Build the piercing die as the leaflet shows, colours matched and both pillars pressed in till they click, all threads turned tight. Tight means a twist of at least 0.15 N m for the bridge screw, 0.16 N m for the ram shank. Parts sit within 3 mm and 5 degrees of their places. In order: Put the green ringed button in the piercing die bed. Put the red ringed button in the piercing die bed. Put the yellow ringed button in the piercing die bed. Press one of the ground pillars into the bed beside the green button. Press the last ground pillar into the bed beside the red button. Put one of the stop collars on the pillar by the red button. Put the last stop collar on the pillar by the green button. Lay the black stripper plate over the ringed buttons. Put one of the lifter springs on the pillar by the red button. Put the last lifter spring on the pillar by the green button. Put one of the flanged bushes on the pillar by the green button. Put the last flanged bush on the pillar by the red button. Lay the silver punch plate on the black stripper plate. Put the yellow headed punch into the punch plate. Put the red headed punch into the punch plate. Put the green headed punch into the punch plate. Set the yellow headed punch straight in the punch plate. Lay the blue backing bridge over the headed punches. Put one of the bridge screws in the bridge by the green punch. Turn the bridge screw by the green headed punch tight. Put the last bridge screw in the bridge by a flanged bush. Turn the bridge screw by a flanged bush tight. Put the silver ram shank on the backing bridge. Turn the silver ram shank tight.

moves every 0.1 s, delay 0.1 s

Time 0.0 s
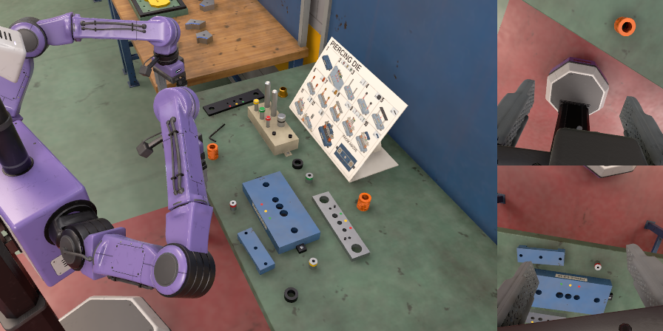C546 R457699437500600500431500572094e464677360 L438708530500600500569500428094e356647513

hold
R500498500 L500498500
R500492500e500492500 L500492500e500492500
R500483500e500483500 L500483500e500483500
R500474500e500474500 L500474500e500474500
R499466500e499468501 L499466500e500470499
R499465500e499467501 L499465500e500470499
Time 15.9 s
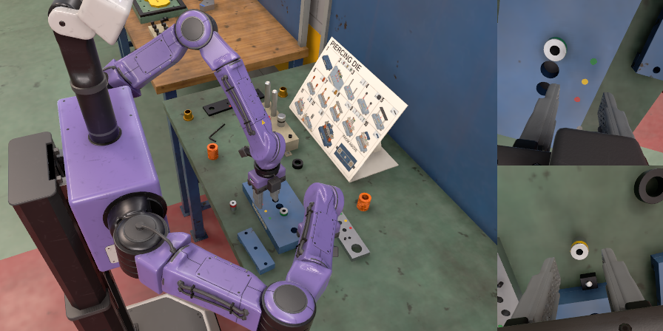C546 R537754418500600500408500462046e509681341 L504752463501600500415501448044e463639506

L435507519500512501500e480479511
L451506514500510501500
L470503509
hold
hold
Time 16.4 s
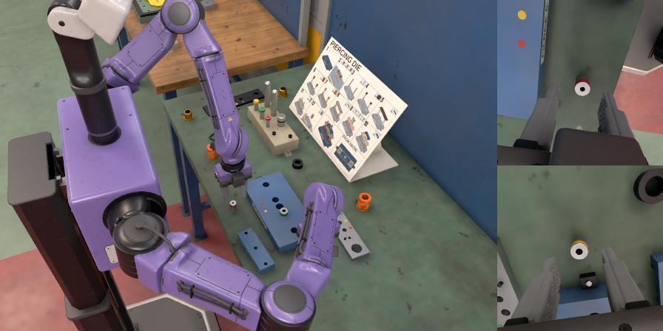C546 R537754418500600500408500462046e509681341 L483754469500600500408500461044e456631510

hold
hold
L500506500
L500513500
L500521500
L500524500
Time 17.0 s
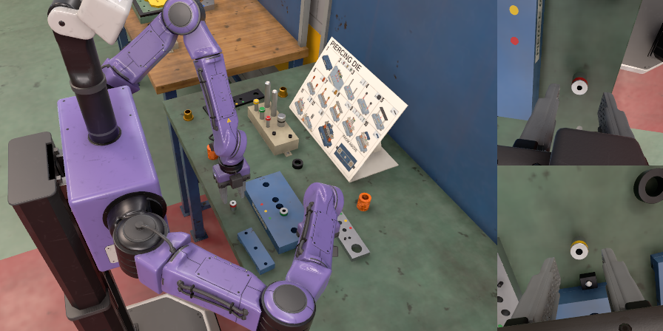C546 R537754418500600500408500462046e509681341 L482756469500600500408500461044e456631510

L500523500
L499519500
L500512500
hold
hold
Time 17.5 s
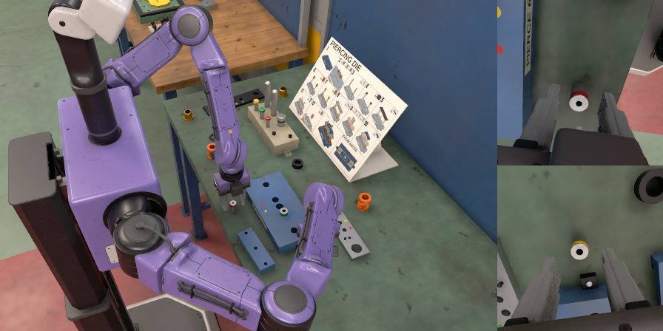C546 R537754418500600500408500462046e509681341 L482763469500600500408500461044e461635505

hold
hold
L500500500500500500460
L500500500500500500460
L500500500500500500461
hold
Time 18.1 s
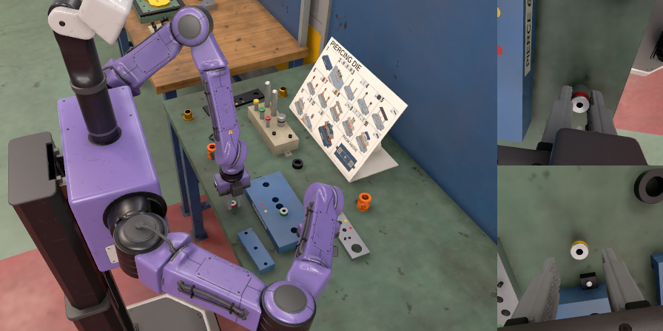C546 R537754418500600500408500462046e509681341 L482764469500600500408500461019e461635505

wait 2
L500492500
L502484500
L509474500
L516470501e487493521
L520475501e491497519
L522482502e496502515
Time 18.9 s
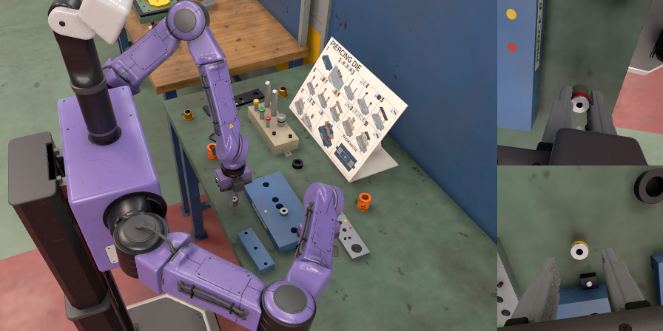C546 R537754418500600500408500462046e509681341 L484758469500600500408500461019e458633508

L531488502e503509509
L544490502e508515508
L558490503e512521507
L563491503e515525504
L557493504
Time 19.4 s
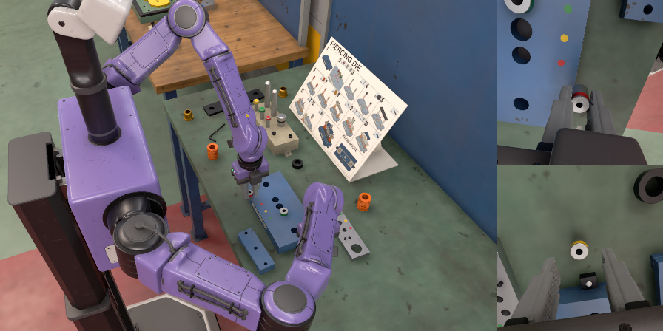C546 R537754418500600500408500462046e509681341 L498752470499600500408500461019e459636513

L543495503
L526497502
hold
hold
hold
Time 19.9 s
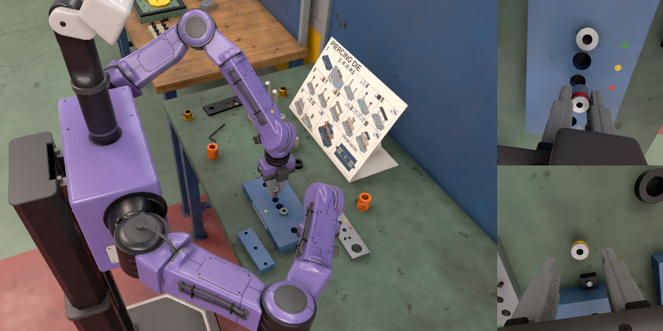C546 R537754418500600500408500462046e509681341 L514750471500600500408499461019e463643513

hold
L500507500
L501513500
L500519500
L501520500
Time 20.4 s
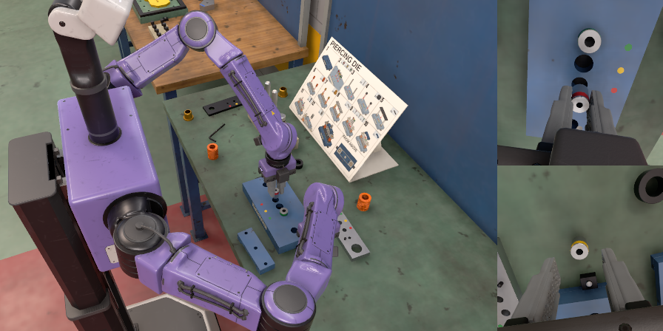C546 R537754418500600500408500462046e509681341 L514752471500600500408500461019e464644513

L500520500
L500517500
L500513500
hold
hold
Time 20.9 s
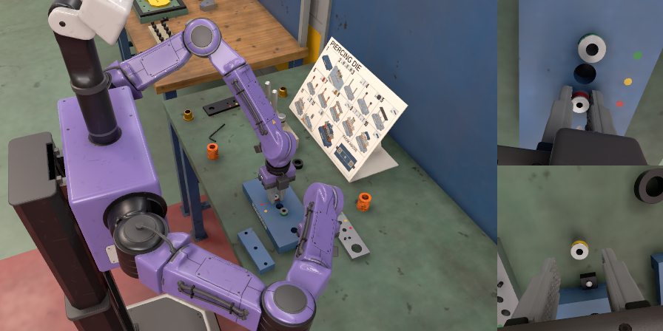C546 R537754418500600500408500462046e509681341 L514759471500600500408500461019e466648511

hold
hold
R500506500 L499500500500500500517
R500512499500499500500
R500520499
R501523499
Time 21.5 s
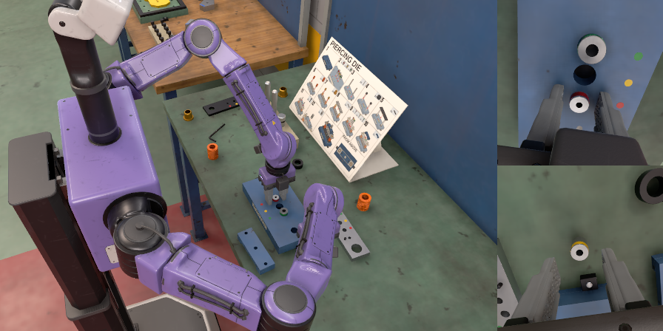C546 R537755418500600500408500462046e509682341 L514759471500600500408500461036e467648511

R501522500
R500519500
R500512500
hold
hold
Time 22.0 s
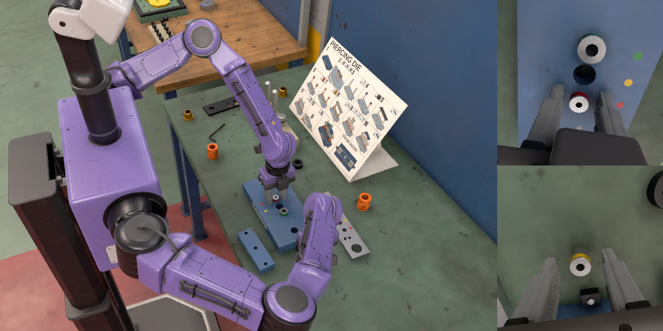C546 R537763418500600500408500461046e509684342 L514759471500600500408500461036e467648511

hold
hold
R500500500500500500460
R500500500500500500460
R500500500500500500466
hold
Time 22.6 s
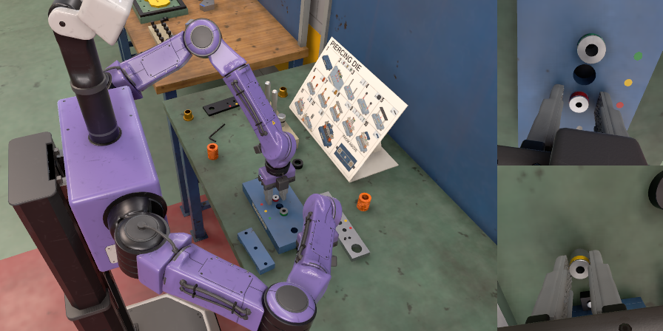C546 R537763418500600500408500461021e509685342 L514759471500600500408500461036e467648511

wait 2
R499490501 L500490501
R499481503 L500479505
R496472510 L500468522500497500500e484482519
R492471517 L498463542500494500508e476480531
R489476523 L498465563500491500500e469482542
